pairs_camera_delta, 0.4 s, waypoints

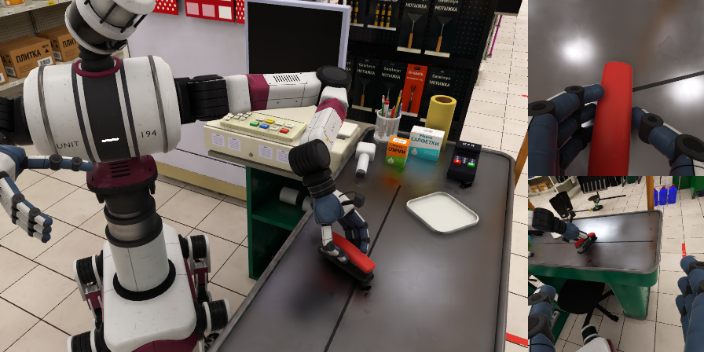R -342 32 739, 90 40 17, -17 68 -71, 126, tips 0 -75 145, 23 74 147, 0 74 147, -23 74 147. L 194 172 985, 40 91 11, -71 38 -59, 30, tips 0 22 143, 23 -21 145, 0 -26 147, -23 -18 145. Camera 742, 0 -84 -55

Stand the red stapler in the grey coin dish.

R: position x=+0 y=+0 z=+0 | L: position x=+42 y=-63 z=-4 rotation rx=+0.4 ry=-3.7 rz=-2.3 grip=-15 thumb thumb_x=+0 thumb_y=-15 thumb_z=-6 index index_x=+0 index_y=+9 index_z=-2 middle middle_x=+0 middle_y=+15 middle_z=-4 ring ring_x=+0 ring_y=+6 ring_z=-2
